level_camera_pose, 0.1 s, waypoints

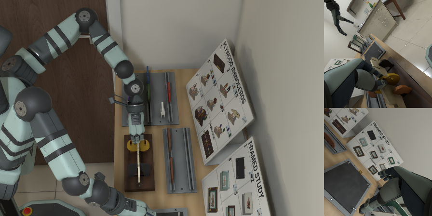R -63 1264 657, 0 100 0, 100 0 7, 81, tips 13 -10 103, 18 89 104, 3 90 105, -11 90 102. L -83 1399 1041, 3 100 -3, -11 3 99, 1, tips 13 -27 105, 14 -45 106, 6 -37 57, -8 -35 51. Base. Camera 1522, 1 76 65, 100 -1 0
R484816414500600500600500507081t500500500i500500500m500500500r500500500 L479850510503600497489503599001t500500500i500500500m500500500r500500500 B500500500

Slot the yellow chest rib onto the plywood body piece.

L479850510503600497489503599008t500505499i499492499m500500501
